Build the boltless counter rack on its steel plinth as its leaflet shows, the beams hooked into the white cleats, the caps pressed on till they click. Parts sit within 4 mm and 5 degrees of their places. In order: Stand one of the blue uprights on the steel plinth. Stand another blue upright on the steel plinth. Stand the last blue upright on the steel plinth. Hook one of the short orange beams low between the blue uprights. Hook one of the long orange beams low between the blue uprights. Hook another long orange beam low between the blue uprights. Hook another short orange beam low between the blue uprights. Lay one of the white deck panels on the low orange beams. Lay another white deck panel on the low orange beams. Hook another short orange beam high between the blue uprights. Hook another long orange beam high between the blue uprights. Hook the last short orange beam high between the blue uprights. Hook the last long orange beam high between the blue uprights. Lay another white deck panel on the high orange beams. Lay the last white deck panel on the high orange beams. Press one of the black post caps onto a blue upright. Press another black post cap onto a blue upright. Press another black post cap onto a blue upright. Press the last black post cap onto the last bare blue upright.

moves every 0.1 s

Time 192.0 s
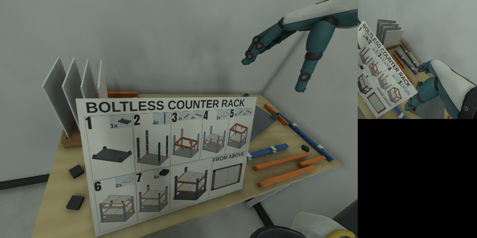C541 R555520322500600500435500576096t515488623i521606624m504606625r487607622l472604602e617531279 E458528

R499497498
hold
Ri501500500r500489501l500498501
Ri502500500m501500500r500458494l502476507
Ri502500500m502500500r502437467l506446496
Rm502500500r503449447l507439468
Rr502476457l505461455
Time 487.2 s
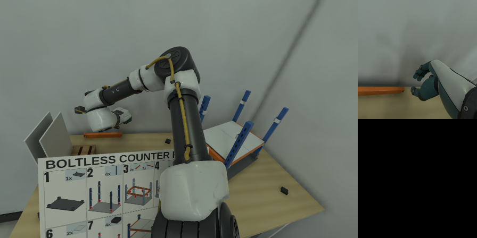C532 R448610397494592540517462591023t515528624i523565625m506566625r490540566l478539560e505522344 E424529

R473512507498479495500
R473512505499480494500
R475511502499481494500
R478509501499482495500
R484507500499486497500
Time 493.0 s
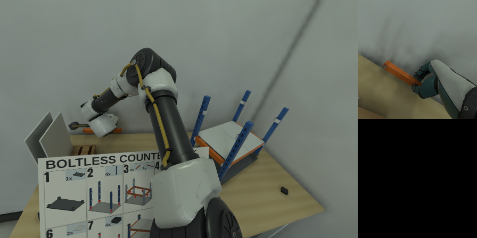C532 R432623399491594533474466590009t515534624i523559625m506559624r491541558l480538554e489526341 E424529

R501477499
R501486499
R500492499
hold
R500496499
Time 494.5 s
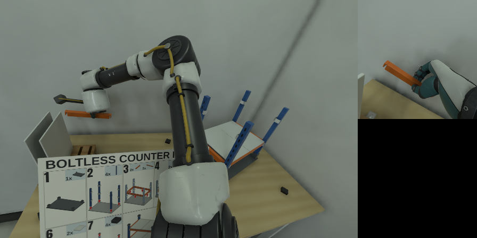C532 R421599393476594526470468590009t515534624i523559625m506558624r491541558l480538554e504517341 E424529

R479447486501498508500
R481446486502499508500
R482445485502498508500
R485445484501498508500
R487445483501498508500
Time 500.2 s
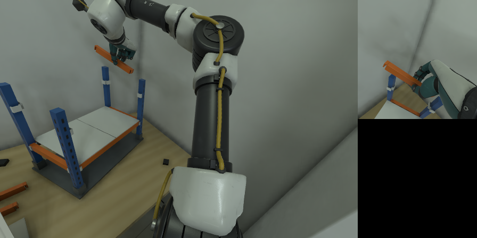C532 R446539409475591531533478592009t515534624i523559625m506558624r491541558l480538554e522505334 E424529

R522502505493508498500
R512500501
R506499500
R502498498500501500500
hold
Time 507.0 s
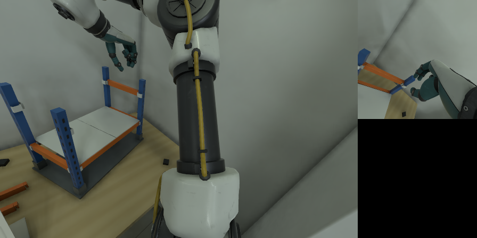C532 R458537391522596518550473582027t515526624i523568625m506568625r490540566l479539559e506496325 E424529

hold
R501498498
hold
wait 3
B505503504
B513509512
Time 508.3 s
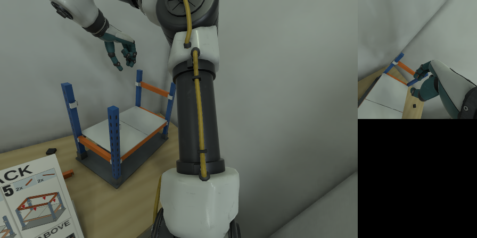C532 R457537391522596518550473582027t515526624i523568625m506568625r490540566l479539559e505496324 E424529

B546533543
B545533542
B540530539
B535526533
B527520526
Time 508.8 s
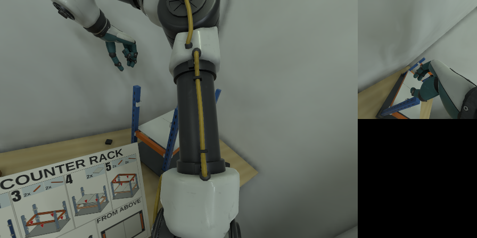C532 R458537391523596518550473582027t515526624i523568625m506568625r490540566l479539559e508496325 E424529

B519513518
B509506509
hold
hold
hold
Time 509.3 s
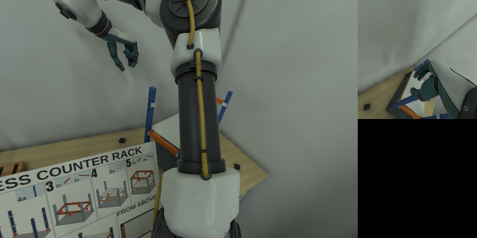C532 R459537392522596517550474582027t515526624i523568625m506568625r490540566l479539559e507496325 E424529

hold
hold
hold
hold
hold
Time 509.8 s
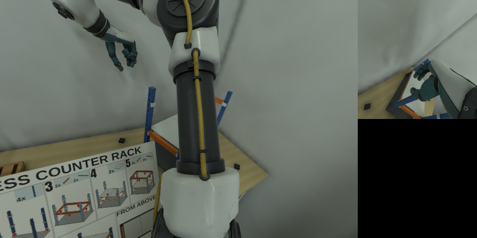C532 R458537391522596518550473582027t515526624i523568625m506568625r490540566l479539559e506496325 E424529

hold
hold
R496508496499503503500t500502500i500498500m500498500
R492519494498506507500t500506499m500497499
R487532491497509511500t500502500m500498500
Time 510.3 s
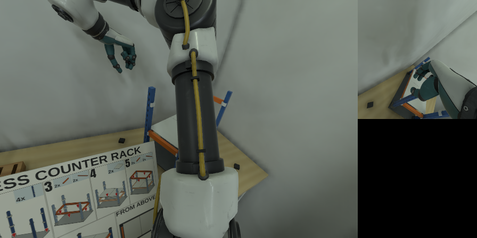C532 R457539391521596516553475581026t515527624i523567625m506567625r490540566l479539559e505497326 E424529

R485538489497511513500t501508498i500497499m500496499r500500499l500500499
R485541486496513514500t500498500i500501500m500501500r500500501l501500500
R487540485496515514500t500505499i500498500m500498499r500500499l500500499
R489538485495516513500t499496501i500501501m500502501r500500501l500500501
R490537484495517512500
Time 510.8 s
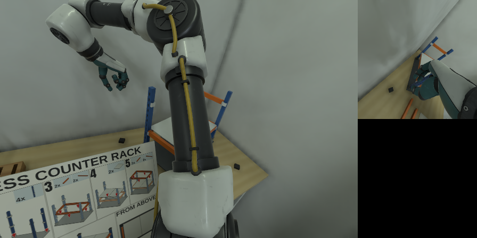C532 R448560384500600508574495567018t515532623i523565625m506565624r490540566l478539559e501502330 E424529

R491536484495518511500t500496501
R493534484495518510500
R494532483495518509500
R496531483495519507500
R497530483496520506500
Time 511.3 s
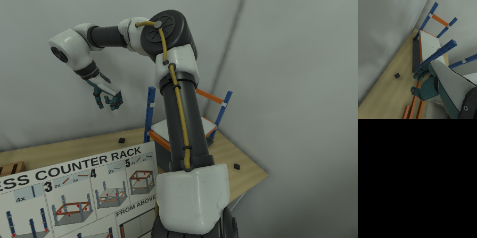C532 R444578377486599502590512542023t515528624i523566625m506566625r490540567l478539560e498508334 E424529

R498528483496520506500
R499526483496519505500
R500525483495520504500
R501524483496520503500
R501523484496520503500
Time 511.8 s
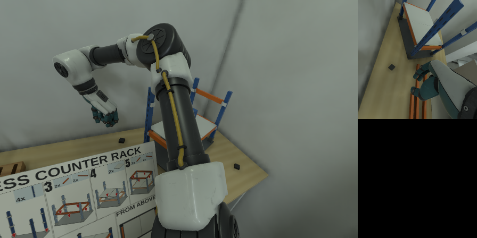C532 R443591369479598501598520508023t515528624i523566625m506566625r490540567l478539560e496513337 E424529

R502522483496520502500
R503521483496521501500
R503520483496521499500
R503519484496521499500
R504518484497520498500
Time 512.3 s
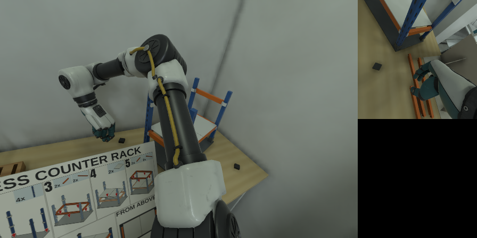C532 R444602362480598503594520473023t515528624i523566625m506566625r490540567l478539560e495518339 E424529

R505517484497520498500
R505516483497520497500
R505515484496520497500
R505515484497520496500
R506514485497520495500
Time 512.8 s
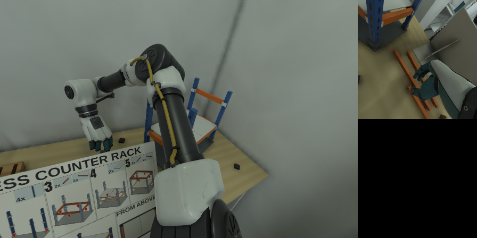C532 R446611355486599504581514442023t515528624i523566625m506566625r490540567l478539560e494523342 E424529

R506513484497520495500
R505512484497520495500
R505511485497518494500
R505509487497516494500
R504506490497513495500
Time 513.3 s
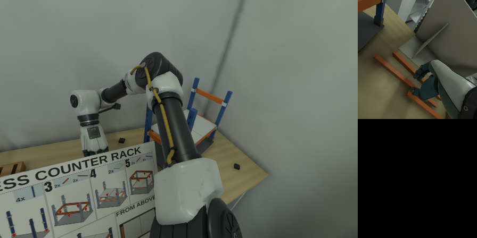C532 R448618348497600502560503420023t515528624i523566625m506566625r490540567l478539560e494528344 E424529

R503503492498509497500
R502501495499505498500
R502500497
R501499498500501500500
hold
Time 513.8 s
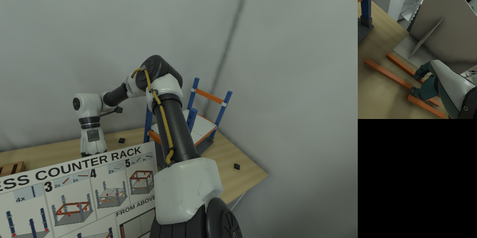C532 R449619346500600500552500415023t515528624i523566625m506566625r490540567l478539560e494529344 E424529

hold
R501498499
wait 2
R501507499
R501516499
R501521499
R500519499501500501500
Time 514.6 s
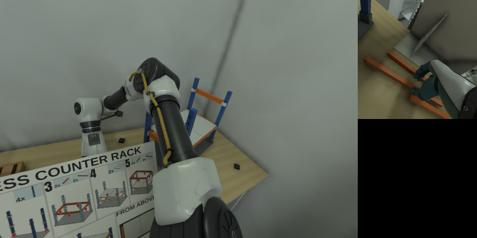C532 R449625346500600500552500415023t515528624i523566625m506566625r490540567l478539560e492531344 E424529

R500516499
R501513499
R501511499500500500500
R501509499
R501506499
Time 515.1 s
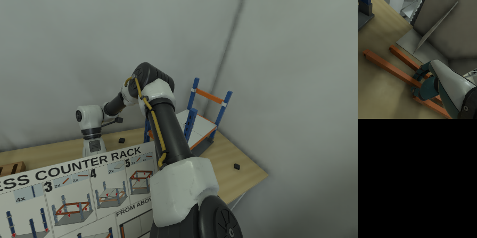C532 R449632346500600500552500415023t515528624i523566625m506566625r490540567l478539560e489534344 E424529

R501502499
hold
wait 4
Rt500505500i500495500m500495500
hold
Rt500505500i500494500m500495500
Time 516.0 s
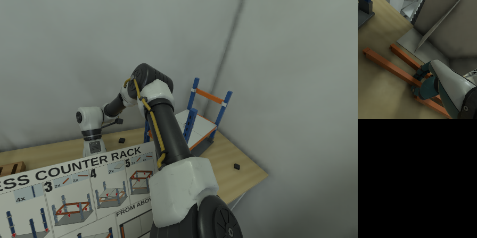C532 R449633346500600500552500415016t515531624i523562626m506563625r490540567l478539560e489535344 E424529

Rt500504500i500494500m500495500
Rt500504500i500494500m500495500
R501499499t500499500i500500499m500494500
Rt500507498i499496498m500497498r500500499l501500499
R501499499t501515495i499493497m500495497r500500497l501500497
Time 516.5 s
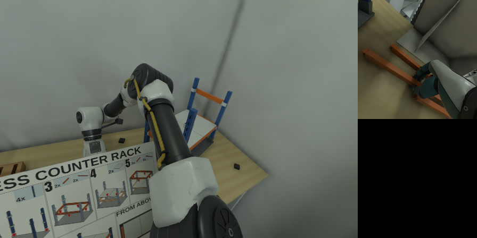C532 R449633346500600500552500415011t515532625i523559625m506558626r490540566l478539560e489535344 E424529

Rt502522492i499490497m500493495
Rr500500497l501500497
Ri498490497m499492496r500500497l501500497
Rr500500497
Rr500500497l500500498
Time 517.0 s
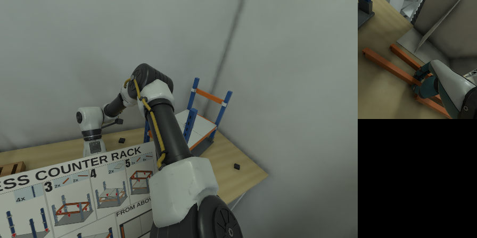C532 R449633346500600500552500415009t515534624i524558626m506558625r490540562l479539555e489535344 E424529

Rr500500497l500500498
hold
Rr500501498l501499500
hold
Rl501499501
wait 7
R501491499
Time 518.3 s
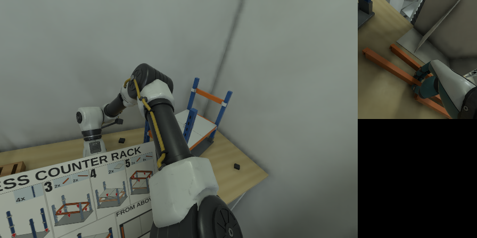C532 R449633346500600500552500415009t515534624i524558626m505558625r491541558l480538554e489535344 E424529

R501483499
R501474499
R501469498
R500471498
R500477499
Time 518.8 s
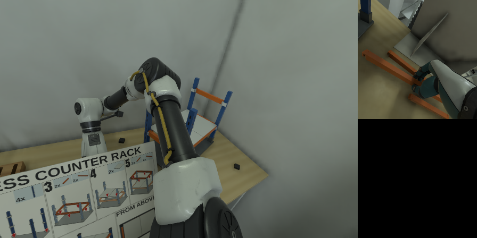C532 R449623346499600500552501415009t515534624i524558626m505559625r491541558l480538554e494530344 E424529

R501486499
R501492499
hold
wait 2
R501497499
hold
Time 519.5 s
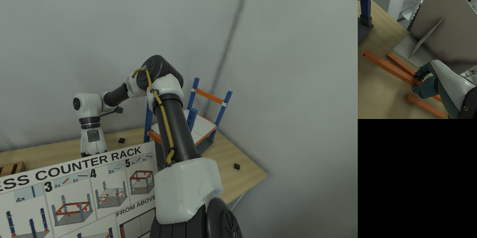C532 R449619346500600500552500415009t515534624i524558626m505559625r491541558l480538554e495529344 E424529

hold
hold
R494491497501504501500
R486483496502509502500
R478472494503515503500
R474466492503518503500
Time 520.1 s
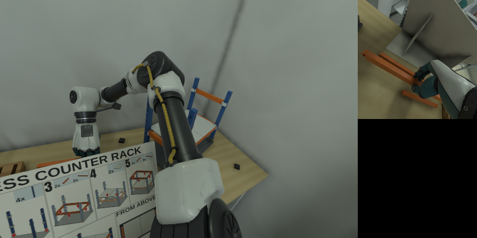C532 R443613345497600503540504408009t515534624i524558626m505559625r491541558l480538554e495527343 E424529

R472461491503520503500
R472459490502521504500
R473457490500521504500
R475456490499521504500
R476454489498521503500
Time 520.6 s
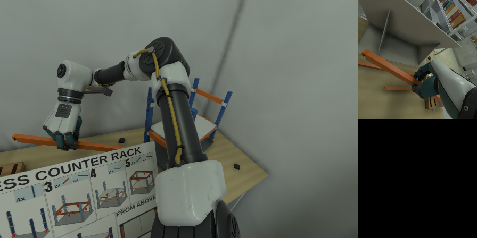C532 R430593341494600506506506400009t515535624i524558626m505559625r491541558l480538554e497519340 E424529

R478454488497521503500
R479452487496521503500
R481451487495521503500
R482449487494521503500
R484448486493521503500
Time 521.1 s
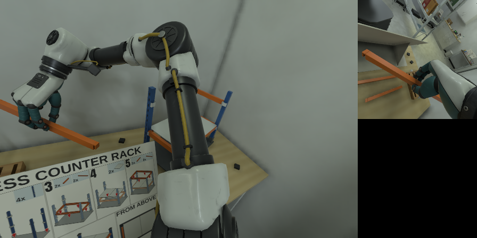C532 R419571335491600501471498404009t515535624i524558626m505559625r491541558l480538554e501511337 E424529

R486448486492520503500
R488447485491519503500
R490446485490519502500
R492445484489518502500
R494444484488518502500
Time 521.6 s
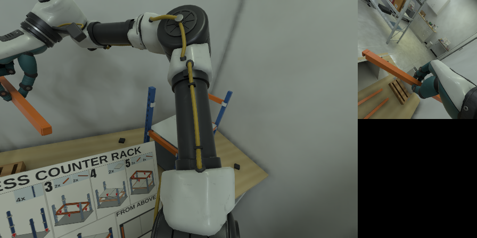C532 R414546328486598488443482420009t515535624i524558626m505559625r491541558l480538554e506504333 E424529

R495445484487517502500
R497446484487515502500
R499450485488513502500
R501460488490510501500
R501471491492508501500
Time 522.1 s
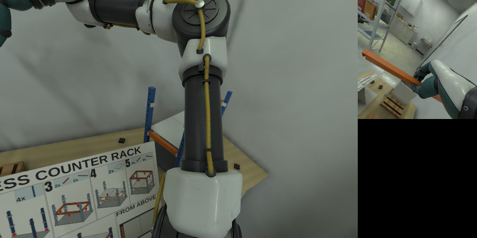C532 R412523321480594473428467439009t515534624i524558626m505559625r491541558l480538554e512498328 E424529

R501483494
hold
R501497498499500500500
hold
hold
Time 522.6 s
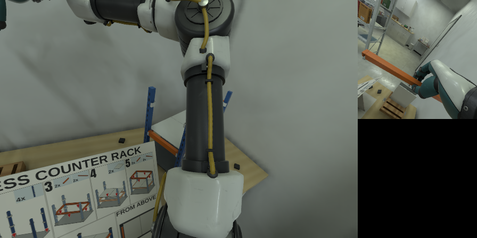C532 R412521320478593470426465442009t515534624i524558626m505559625r491541558l480538554e513497328 E424529

hold
hold
B496499495
B486496482
B471492464
B458488447
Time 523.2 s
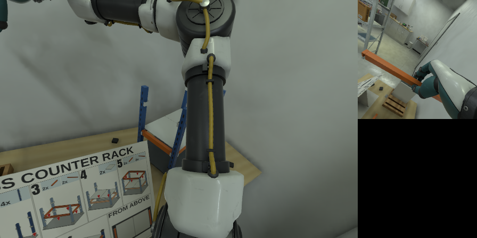C531 R413521320479593471426465442009t515535624i524558626m505559625r491541558l480538554e520498329 E424529

B451487438
B450487436
B455488444
B468491459
B482495477
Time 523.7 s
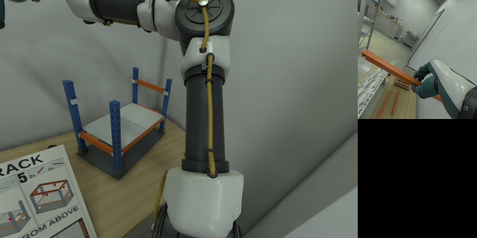C532 R411520320478593470427464442009t515534624i524558626m505558625r491541558l480538554e510497327 E424529

hold
hold
R498499500
hold
hold
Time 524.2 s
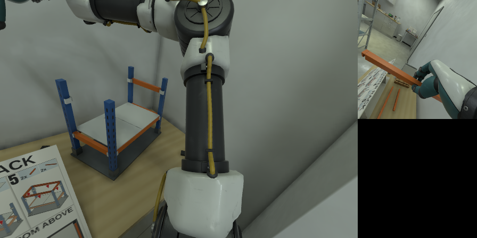C532 R412521320479593470426465442009t515534624i524558626m505559625r491541558l480538554e513497328 E424529

hold
hold
hold
hold
hold
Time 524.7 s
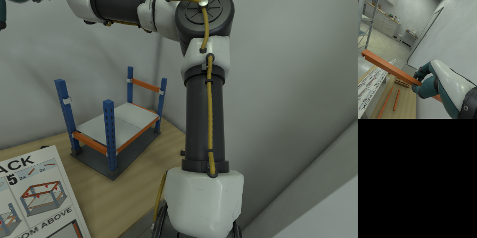C532 R412521320479593470426465442009t515534624i524558626m505559625r491541558l480538554e513497328 E424529

R500497510502504499500
R499497523504508497500
R498496537505512495500
R498496544506515494500
R500496548506517493500
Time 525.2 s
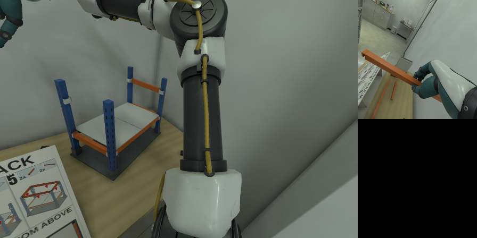C532 R411520333480596479417472451009t515534624i524558626m505559625r491541558l480538554e510499329 E424529

R502496548507518493500
R505498547506519493500
R507500547506519494500
R509504546505519494500
R511506546506519494500
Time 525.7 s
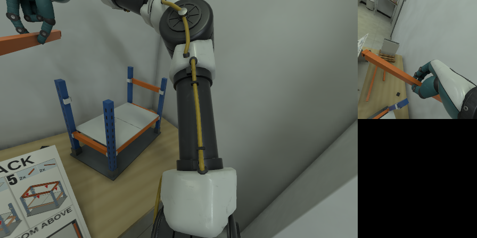C532 R413521357487599492404485477009t515535624i524558626m505559625r491541558l480538554e507502331 E424529

R512509545505520494500
R514511544505520495500
R516515544505520496500
R518518545505520496500
R520519545505520496500
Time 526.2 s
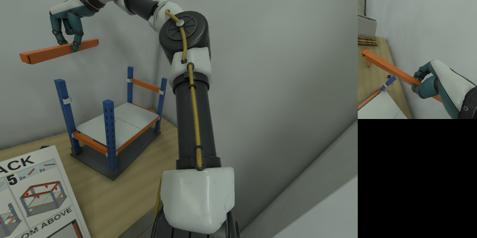C532 R420528380494600502401494509009t515535624i524558626m505559625r491541558l480538554e507506335 E424529

R521520545505520496500
R522519542506518496500
R521518538505516496500
R517513529504513497500
R513509520503510498500
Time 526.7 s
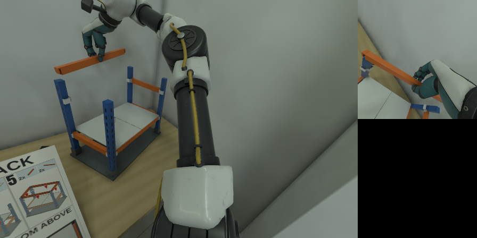C532 R430538400502600510407498537009t515535624i524558626m505559625r491541558l480538554e509511338 E424529

R508503510
R504500503502502500500
R502498499
hold
hold
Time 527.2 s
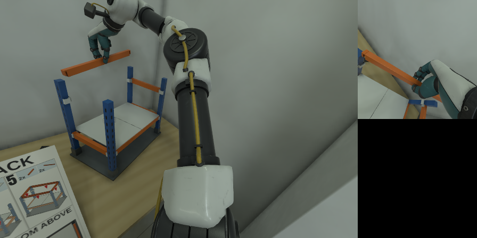C532 R432540404503599512409498541009t515535624i524558626m505559625r491541558l480538554e510512339 E424529

hold
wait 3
R502498497
hold
hold
hold
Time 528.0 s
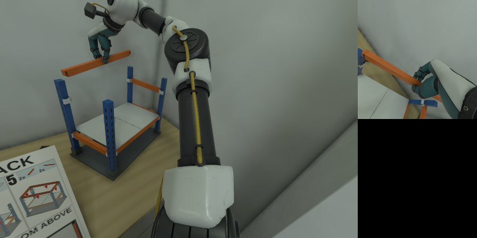C532 R432540404503599512409498541009t515535624i524558626m505559625r491541558l480538554e510512339 E424529

R501504498
R501512498500500501500
R501519497
R501522497
R500523495
